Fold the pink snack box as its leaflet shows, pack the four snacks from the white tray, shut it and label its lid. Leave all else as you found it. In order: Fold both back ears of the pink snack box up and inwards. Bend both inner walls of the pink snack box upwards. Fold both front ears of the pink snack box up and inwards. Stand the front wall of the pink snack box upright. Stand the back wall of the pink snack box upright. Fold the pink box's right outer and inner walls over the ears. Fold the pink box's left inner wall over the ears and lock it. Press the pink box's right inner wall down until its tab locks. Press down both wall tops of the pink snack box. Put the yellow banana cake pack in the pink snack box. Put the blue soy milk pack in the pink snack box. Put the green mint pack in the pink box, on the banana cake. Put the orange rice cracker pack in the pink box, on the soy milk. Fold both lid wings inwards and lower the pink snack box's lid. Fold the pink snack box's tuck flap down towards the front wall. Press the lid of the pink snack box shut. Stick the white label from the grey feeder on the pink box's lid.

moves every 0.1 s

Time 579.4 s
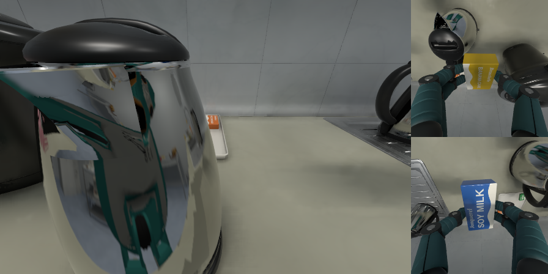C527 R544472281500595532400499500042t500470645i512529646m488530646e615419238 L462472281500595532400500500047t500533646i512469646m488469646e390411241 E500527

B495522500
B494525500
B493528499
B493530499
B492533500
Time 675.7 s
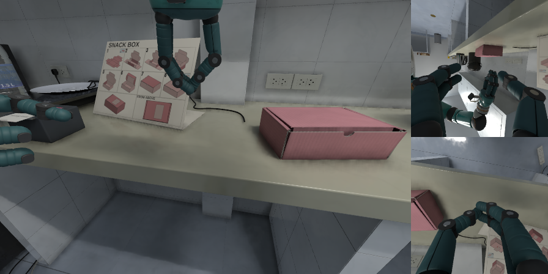C527 R492508318500598522400500499000t500497643i512502646m488503645e551419273 L451516292592530526473499596066t500542645i512459646m488459647e360462223 E500527

E492500
E486500
E488500
hold
hold
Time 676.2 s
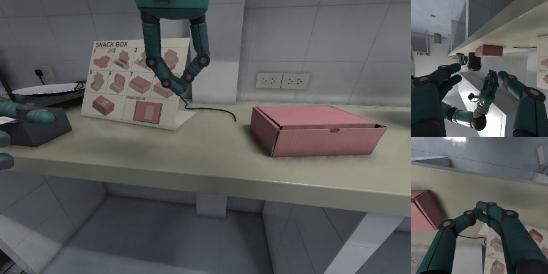C527 R487508318499598522400500493000t500497643i512502646m488503645e549419275 L448516290590530531468499595066t500542645i512459646m488459647e360462216 E497527

hold
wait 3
L481495504491493493500t500498500i500502500m500502500
L461494508481486486500t500496500i500503500m500503500
L454497510477484484500
L455500511477484484500t500497500i500503500
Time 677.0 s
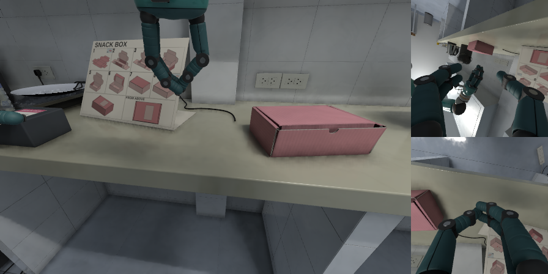C527 R487508318499598522400500493000t500497643i512502646m488503645e549419275 L434514293589523540455526585061t500539645i512461646m488461647e360459211 E497527

L455501513477484484500t500493499i500506499m500506499
L456502514477484483500t500495500i500505500m500505500
L457504515477484483500i500504500m500505500
L457505516477484484500t500497500
L458506517476484484500t500498500i500503500m500503500
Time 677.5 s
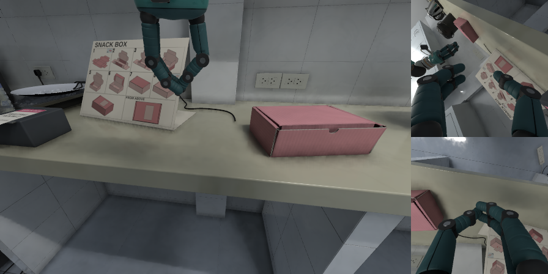C527 R487508318499598522400500493000t500497643i512502646m488503645e549419275 L410515301581518556450572548050t500534645i512467646m488467646e360458209 E497527

L459507518476483484500t500497500i500502500
L460508519477483484500t500493499i500505499m500505499
L460509520477484484500t500496500i500504500m500505500
L461510522477484484500i500504501
L461511523476483484500t500497501i500503501m500504501
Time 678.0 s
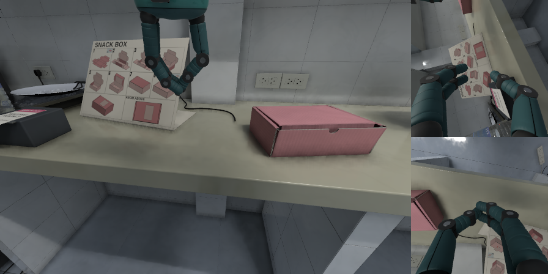C527 R487508318499598522400500493000t500497643i512502646m488503645e549419275 L387520312568524570470595496039t500528645i512471646m488472646e360462212 E497527

L462512523476483484500i500504501
L465511521479484485500t500497500i500502500m500502500
L479507513487490491500t500499500i500502500m500502500
L493502505
hold
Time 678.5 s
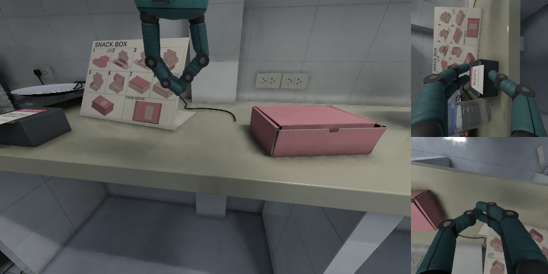C527 R487508318499598522400500493000t500497643i512502646m488503645e549419275 L373524321558533574494593464033t500525645i512474647m488475647e360466217 E497527

L500500500500500500500i500501500
L500500500
hold
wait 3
L500499500
hold
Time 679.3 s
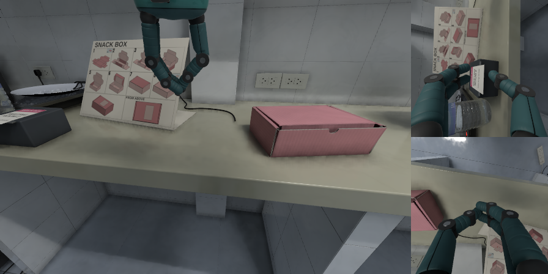C527 R487508318499598522400500493000t500497643i512502646m488503645e549419275 L373524321558533574494593464033t500525645i512475647m488476647e360466217 E497527

hold
hold
L497507506i500501500
L495514512m500501500e503512515
L496515516t500496499i500503499m500503499
L497511519500499500500t500498500i500502500m500502500
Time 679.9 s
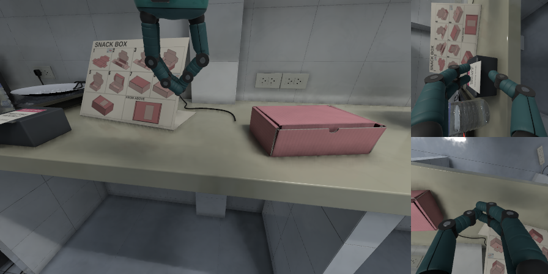C527 R487508318499598522400500493000t500497643i512502646m488503645e549419276 L372528324558533574494593464032t500525645i512476647m488476647e361470223 E497527

L498507521t500497499i500503499m500503499
L499504520t500501500i500499500m500499500
L500501513i500499500m500499500
Lt500501501i500499501m500499501
hold
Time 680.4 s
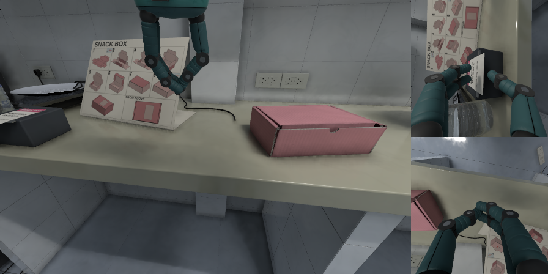C527 R487508318499598522400500493000t500497643i512502646m488503645e549419275 L371530333558533575495593464029t500524645i512477646m488477646e364475229 E497527

L500500499
hold
hold
hold
L499501500
hold
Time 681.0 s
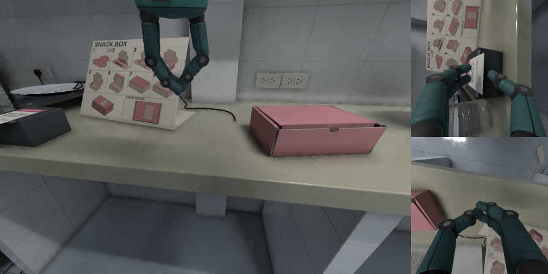C527 R487508318499598522400500493000t500497643i512502646m488503645e549419275 L371530333558533575495593464029t500524646i512477647m488477647e364475229 E497527

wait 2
Lt500495500i500506500m500506500
L500501500
Lt500495500i500506500m500506500
Lt500495500i500506500m500506500
Lt500495500i500506500m500506500
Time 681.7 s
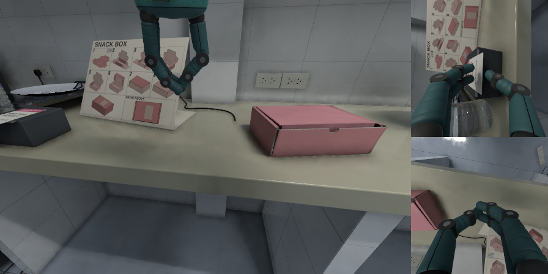C527 R487508318499598522400500493000t500497643i512502646m488503645e549419275 L371530333558533575495593464017t500518646i512484647m488484647e364475230 E497527

Lt500495500i500506500m500506500
Lt500495500i500506500m500506500
Lt500495500i500506500m500506500
Lt500495500i500506499m500506499
Lt500495500i500506499m500506499
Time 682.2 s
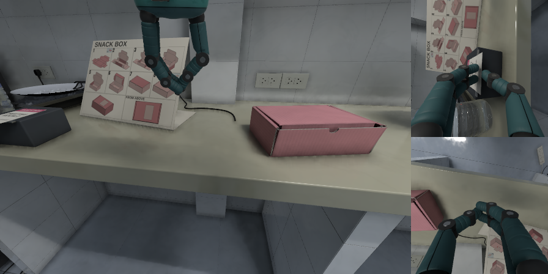C527 R487508318499598522400500493000t500497643i512502646m488503645e549419275 L371530333558533575495593464002t500511646i512492647m488491647e364475230 E497527

Lt500495500m500502500
Lt500497498i500502499m500504498
Lt500491495i500506497m500509496
Lt500486492i500511494m500514493
Lt500485492m500514493
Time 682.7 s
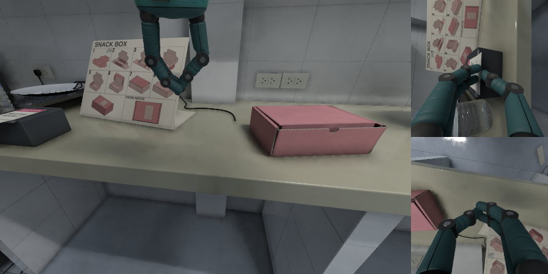C527 R487508318499598522400500493000t500497643i512502646m488503645e549419275 L371530333558532575495593464000t500509645i512495646m488492647e364475229 E497527

Li500511495
hold
L500501499m500513494
hold
hold
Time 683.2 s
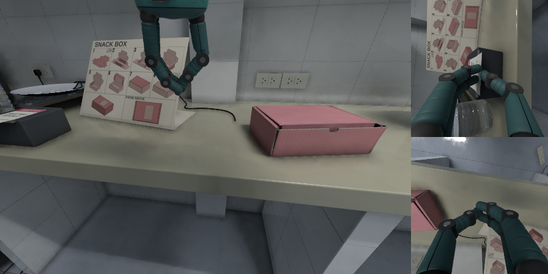C527 R487508318499598522400500493000t500497643i512502646m488503645e549419275 L371530333558532575495593464000t500508645i512496646m488493646e364475229 E497527

L499494499
L499488500
L499485499
R501499501 L501482499
R506496506502499502500 L514475501500498499500t500489495i500509496m500509496
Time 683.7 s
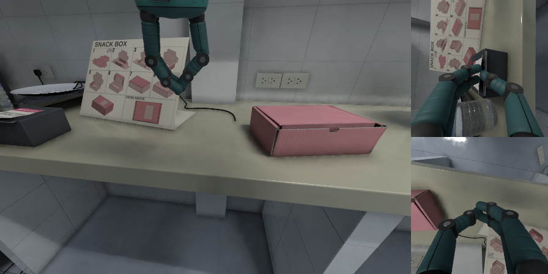C527 R487508318499598522400500493000t500497643i512502646m488503645e549419275 L371525333558533575495593464000t500507644i512496646m488494646e363471228 E497527

R513495511504499504500 L530470502500497499500t500491496i500508496m500507497
R516497514504499504500 L543473502500497500500
R516500515504498504500 L550481502500497499500
R515501515504498504500 L551488502500497499500t500491496
R515500515504498505500e518500499 L552490502500496499500
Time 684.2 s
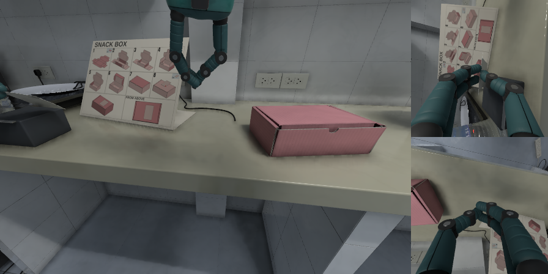C527 R494506325491595529401493490000t500497643i512502646m488503645e559418276 L393513334553532578499593463000t500508644i512496646m488494646e361461221 E497527

R515500515503498505500 L553492502500496499500
R515499515504499504500 L553494502500497499500
R516501515504499504500 L554498502500497499500
R515500515504498504500 L553497502500497499500
R515500515503498504500 L552498502500497499500
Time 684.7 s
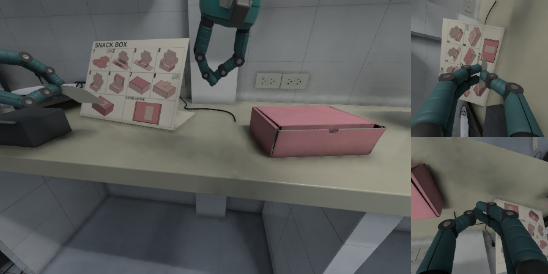C527 R502507334482592535402486486000t500497643i512502646m488503645e569421276 L423510336548531582503593463000t500508645i512496646m488494646e362470224 E497527

R515499515504499504500 L552497503501497499500
R515499515504499505500 L552498502501496499500
R515500515504498505500 L553499502500496499500
R515500515503498504500e516505499 L553500503500496499500
R516500515504499504500 L553499503500496499500
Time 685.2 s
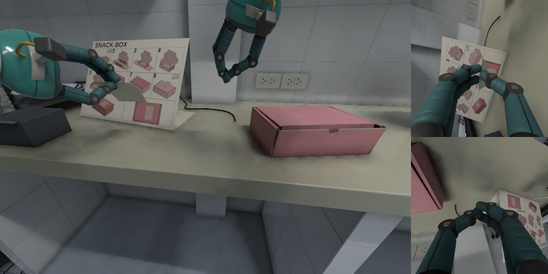C527 R509506341474588539404479482000t500497643i512502646m488503645e579424276 L449509337544530585506593464000t500508645i512496646m488494646e371493237 E497527

R515500515504499504500 L552501502500496499500
R515499514504498504500 L553500503501496500500
R516500515504498504500 L553502503500496499500
R516500515504499504500 L553503503500497499500
R515500515503499505500 L553503503500497499500e549519527
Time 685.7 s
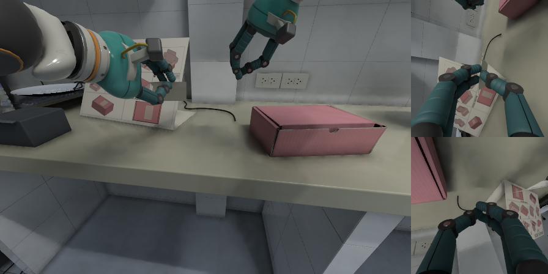C527 R518506351465582545407472478000t500497643i512502646m488503645e588429275 L481510338538529588511593464000t500508645i512496646m488494646e393511255 E497527

R515500515503498505500 L553504502500496499500e551515525
R516500515504498504500 L552505503500496499500
R514501514504499504500 L549505503500497499500
R508500508 L531502501
L510501500500499500500
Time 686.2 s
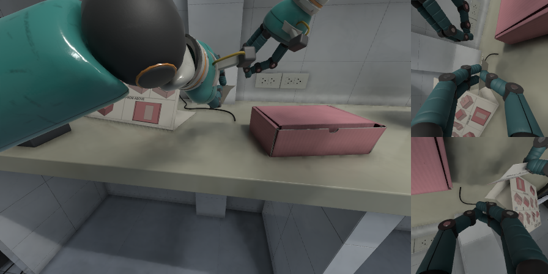C527 R525506358458577548410467474000t500497643i512502646m488503645e595436275 L506512340533529590514593465000t500508645i512496646m488494646e418518264 E497527

hold
hold
R500500500
hold
R501499500
